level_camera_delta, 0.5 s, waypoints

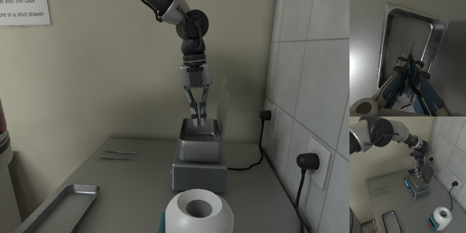R 72 206 641, 10 99 -1, 99 -10 -10, 4. Camera 1269, 0 30 95, 100 1 0

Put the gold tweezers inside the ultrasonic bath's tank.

R506560500500500500496
